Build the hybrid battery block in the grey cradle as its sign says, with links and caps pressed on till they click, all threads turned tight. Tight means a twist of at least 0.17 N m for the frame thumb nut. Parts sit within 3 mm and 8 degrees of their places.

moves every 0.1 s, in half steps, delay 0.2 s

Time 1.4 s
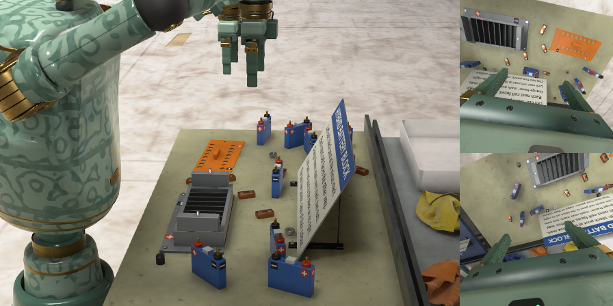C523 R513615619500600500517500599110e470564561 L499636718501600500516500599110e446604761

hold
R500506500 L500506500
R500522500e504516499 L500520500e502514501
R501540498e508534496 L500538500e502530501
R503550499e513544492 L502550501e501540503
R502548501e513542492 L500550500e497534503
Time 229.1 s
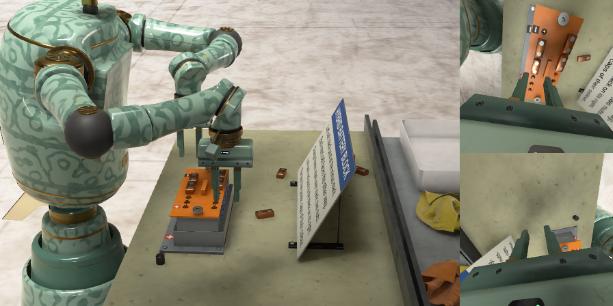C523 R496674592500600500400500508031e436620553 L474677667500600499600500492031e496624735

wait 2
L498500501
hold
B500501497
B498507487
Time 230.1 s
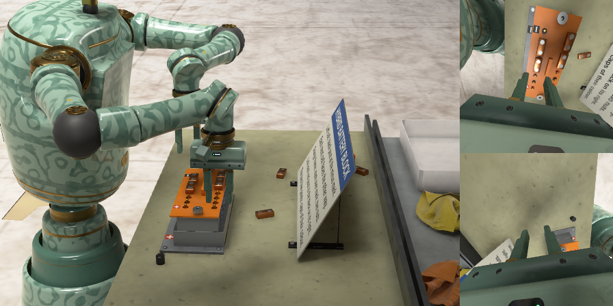C523 R488674590500600500401500515031e425620555 L472676666499600499599501484031e498622733

B493538430
B493537431
B494533438
B494528448
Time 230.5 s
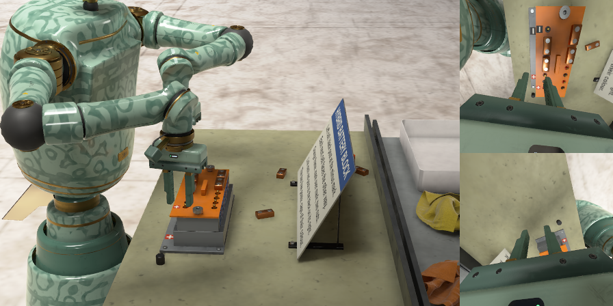C523 R466674588500600500406500534031e397620567 L465676666499600499594500465031e504622726

B496520462
B497511478
B498505489
B496508485
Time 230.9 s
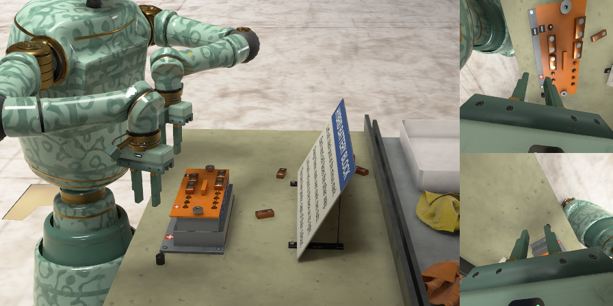C523 R453674589500600500411500545031e382620576 L461676667499600499589500454031e507622722

B493515470
B489523452
B486529440
B485533433
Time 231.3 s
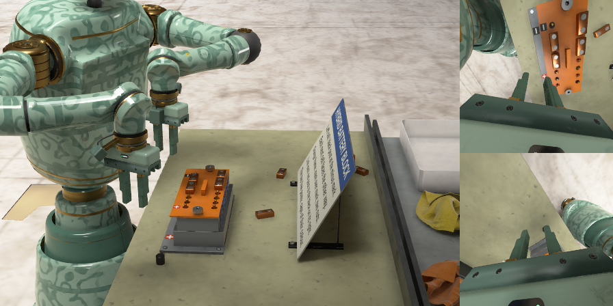C523 R443674590500600500415500552031e371620583 L457676667499600500585501447031e508622719

B484535429
B485534431
B486531438
B488525449
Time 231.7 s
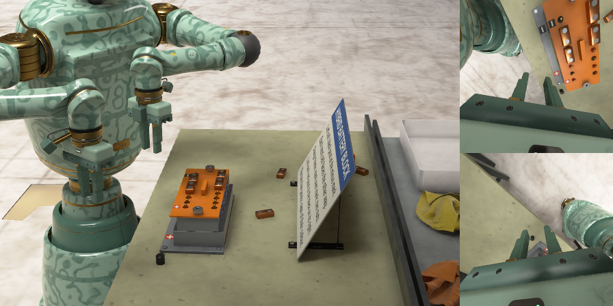C523 R418674598500600500427500568031e346620605 L447676671499600500573500431031e507622711

B491518463
B495510480
hold
hold
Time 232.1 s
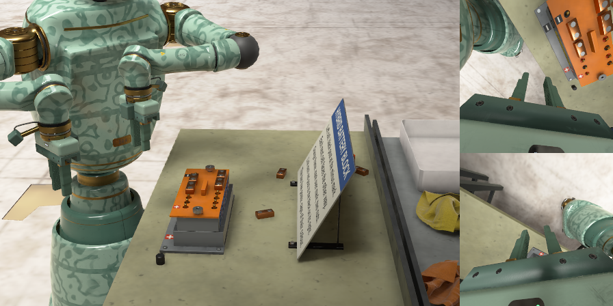C523 R405674605500600500435500576031e334620620 L442676674499600500564500423031e506622707

hold
hold
hold
E510500
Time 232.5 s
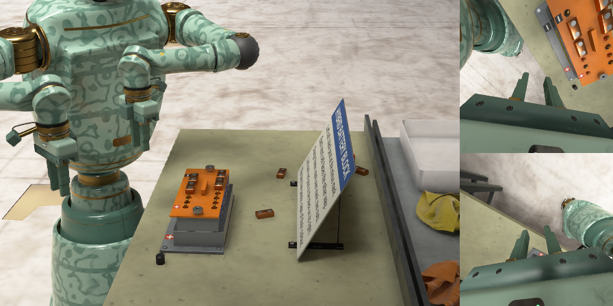C523 R405674605500600500435500576031e334620620 L442676673499600500564500423031e506622707

E535500
E569500
E600500
E617500
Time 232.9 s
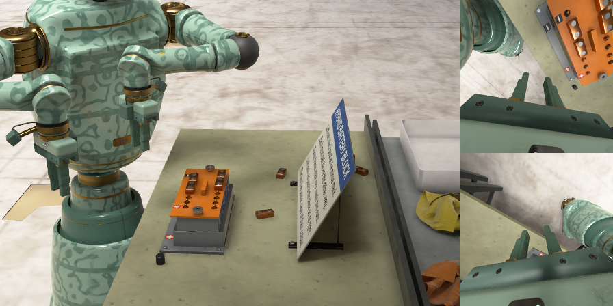C523 R405674605500600500435500576031e334620620 L442676673499600500564500423031e506622707

E614500
E592500
E557500
hold
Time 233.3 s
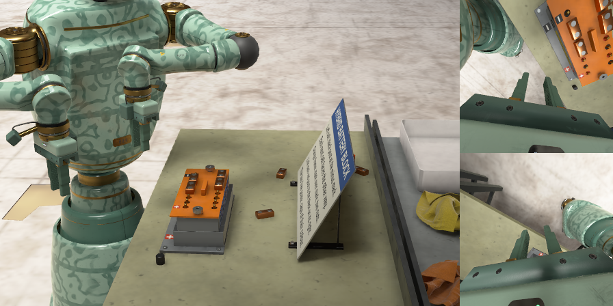C523 R405674605500600500435500576031e334620620 L442676673499600500564500423031e506622707

hold
hold
hold
hold
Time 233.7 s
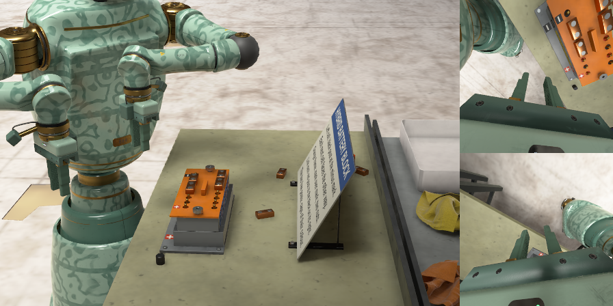C523 R405674605500600500435500576031e334620620 L442676673499600500564500423031e506622707

hold
L522502499500504500507
L549506500500506500500
L584518497500510500500
L607530496500514500500
L623538494500518500500
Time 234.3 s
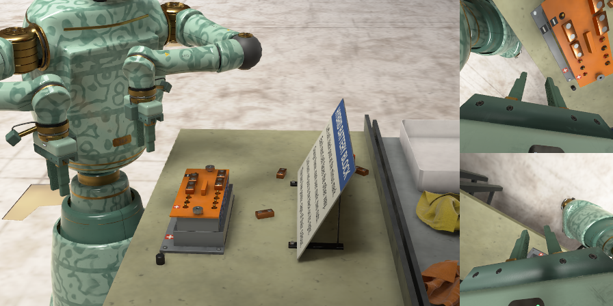C523 R405674605500600500435500576031e334620620 L449677673499600500562500421038e512625712

L629542495499518498500e551550579
L630542497499518498500e541550576
L629542495499518498500
L629540495499518498500
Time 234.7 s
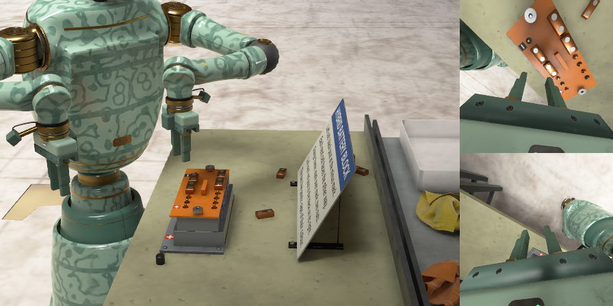C523 R405674605500600500435500576031e334620620 L475685672499600500552501414038e523635729

L629542495499516498500
L626550495499516498500
L619560495499516498500
L599572494499514498500
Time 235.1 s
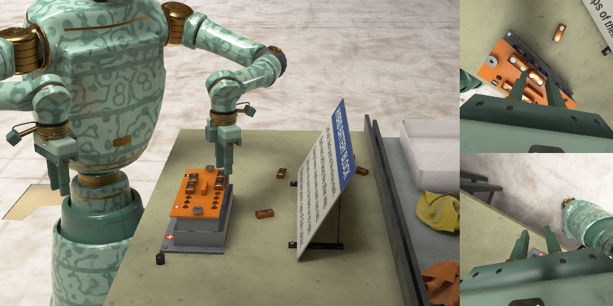C523 R405674605500600500435500576031e334620620 L502694672499600500540500409038e527642740

L574582494499510498500
L539572497
L513554498
L500528497
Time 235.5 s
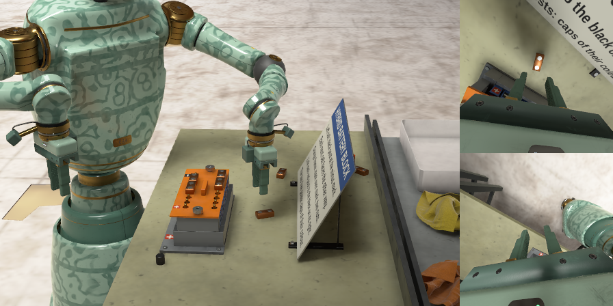C523 R405674605500600500435500576031e334620620 L521710672499600501532501405038e525649743

hold
hold
hold
L498518504499504498500
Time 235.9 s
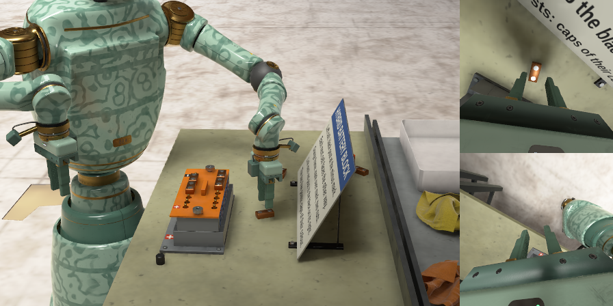C523 R405674605500600500435500576031e334620620 L522715671500600500532500405038e524651742

L497536507
L496542505498504501500
L498534501
L498522501
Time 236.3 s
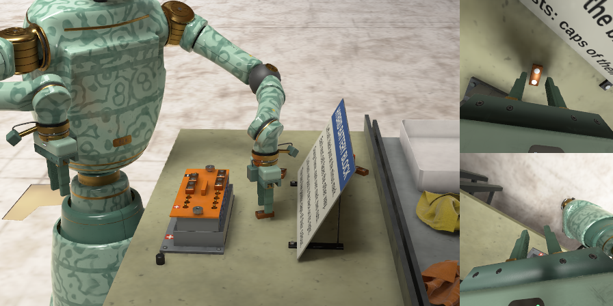C523 R405674605500600500435500576031e335620620 L522721672500600500530500404038e522654743

L498512501
hold
hold
L501498502500500500462
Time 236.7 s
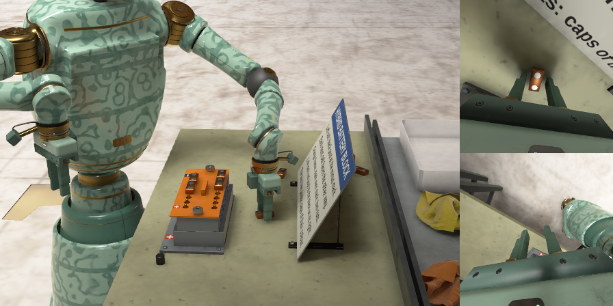C523 R405674605500600500435500576031e334620620 L522724672500600499529500404038e521656743

hold
hold
hold
hold
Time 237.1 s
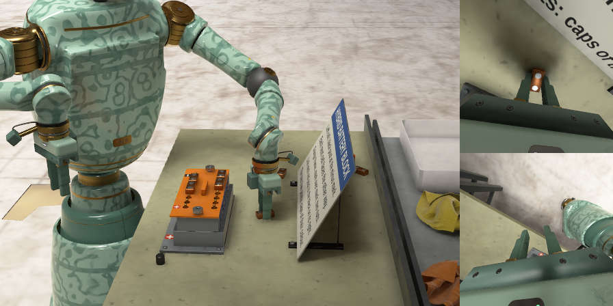C523 R405674605500600500435500576031e334620620 L522724672500600500529500404021e521656743

hold
L496472498500496500500
L489444495500488500500
L474418487500470500500
L455406478500452500500
L446404472502442499500
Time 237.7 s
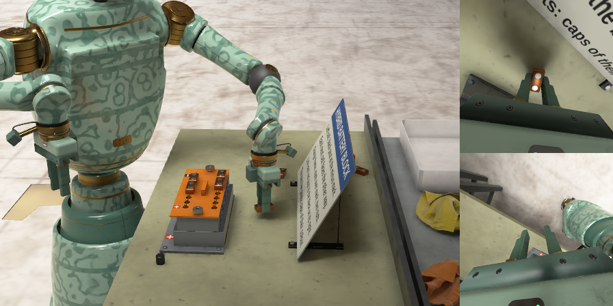C523 R405674605500600500435500576031e334620620 L519715671500600499539499408021e523652743

L440412471503438500500
L440428471501438502500
L440444471500438500500
L442460470500436500500
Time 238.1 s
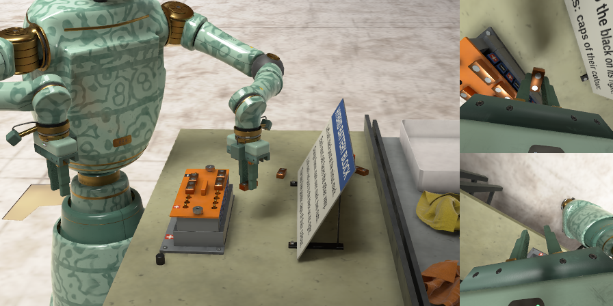C523 R405674605500600500435500576031e335620620 L508697665501600499574499433021e524642735

L443474471500436500500
L446492472500440500500
L450506474501446502500
L466522482498462501500
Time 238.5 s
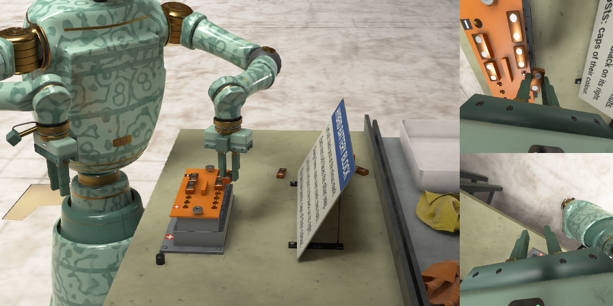C523 R405674605500600500435500576031e335620620 L496692658501600500596499472021e521636726

L480530492498478501500
L492522499
hold
hold
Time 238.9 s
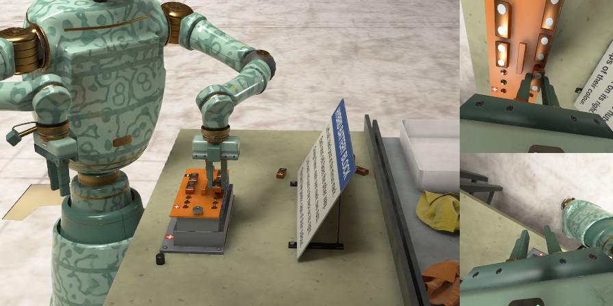C523 R405674605500600500435500576031e335620620 L491697656500600500600500491021e518639722

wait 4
L500498503
hold
hold
hold
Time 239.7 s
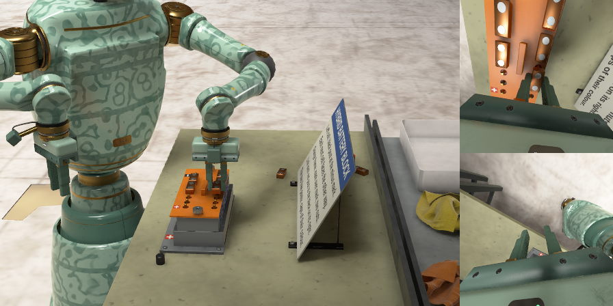C523 R405674605500600500435500576031e334620620 L491697656500600499600500491021e518639722

L501502502
L501504504
L501508504497498500500
L500508503
L498510501
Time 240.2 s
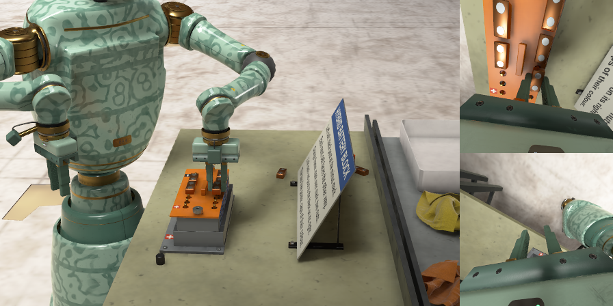C523 R405674605500600500435500576031e334620620 L491698656500600499600499491021e518639723

L498508501
L498510501
L500510500
L500510500
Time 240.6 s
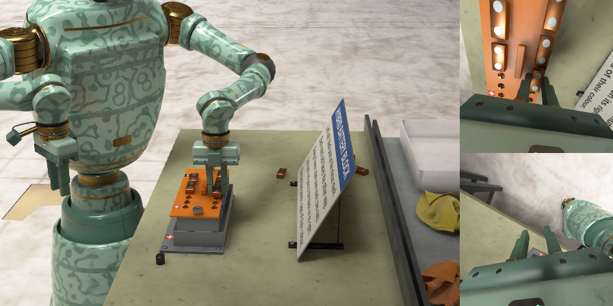C523 R405674605500600500435500576031e334620620 L491700656501600498600499491021e518641724

L500512500
L501516502
L500520503
L500526503
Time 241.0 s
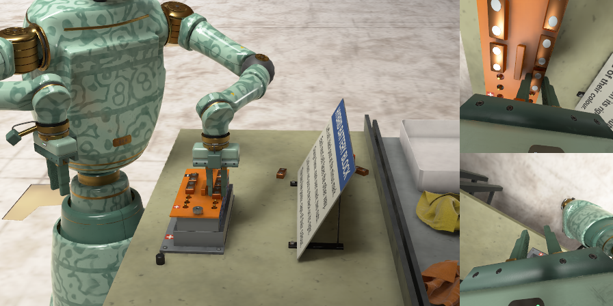C523 R405674605500600500435500576031e335620620 L491701656501600498600499491021e517641723

L500530503
L500534503
L500500500
hold
hold
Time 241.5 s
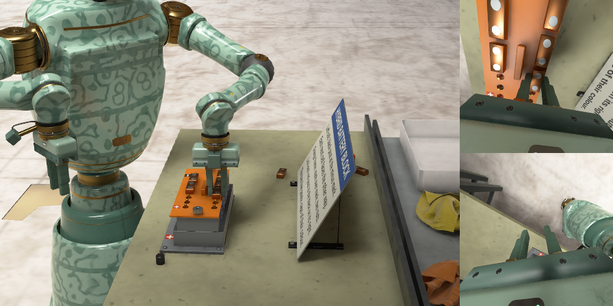C523 R405674605500600500435500576031e334620620 L491701656501600498600499492021e517641723

hold
hold
hold
L500494500
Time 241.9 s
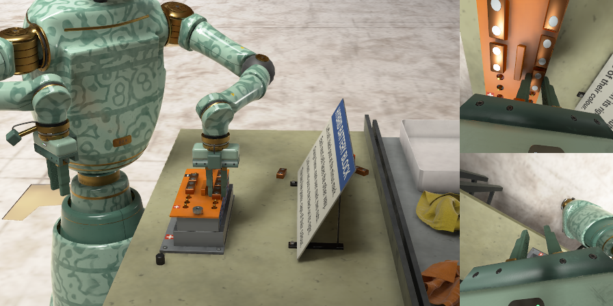C523 R405674605500600500435500576031e334620620 L491701656501600498600499492021e517641723

L500492500
L500490500
hold
hold
L498498501
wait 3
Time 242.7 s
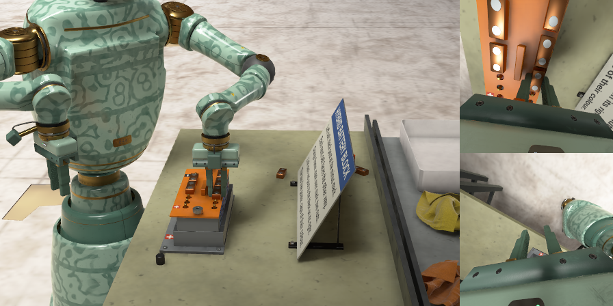C523 R405674605500600500435500576031e334620620 L491701656501600498600499492021e517641723

L498498501500500500510
hold
hold
hold
L502490503
